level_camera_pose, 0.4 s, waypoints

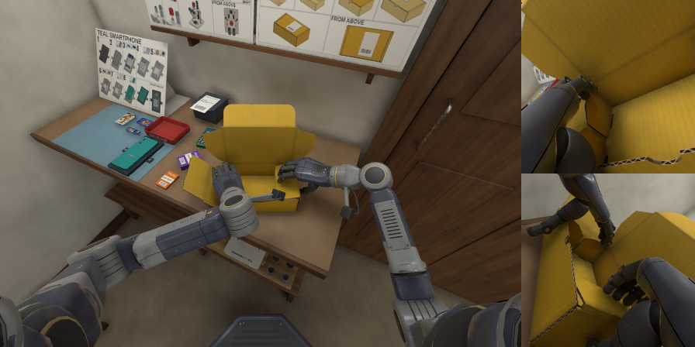R 96 529 395, -39 88 29, -84 -46 28, 57, tips 15 11 124, 21 84 126, 4 83 125, -13 83 122, -27 85 109. L -79 548 382, -9 95 29, 29 31 -91, 96, tips 15 34 108, 21 -128 109, 4 -129 110, -13 -129 106, -30 -123 86. Base. Head 0 50. Camera 586, 0 77 64, 100 0 0
R524632349461588529416454528057t500500500i500500500m500500500r500500500l500500500 L480637345491595529529531409096t500500500i500500500m500500500r500500500l500500500 B500500500 E500500

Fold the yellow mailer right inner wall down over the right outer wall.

R523634349484597521409478535047t501508500i500498500m500498500r500495500l500496500 L480639345492596525529527408096t500500501m500518507
